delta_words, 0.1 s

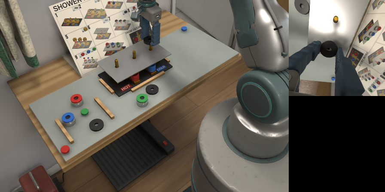R -16 629 914, -4 100 7, -61 -9 79, 45. Camera 773, -3 73 68, 100 4 0

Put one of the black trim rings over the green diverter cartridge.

R right 3 down 6 near 1 close 7
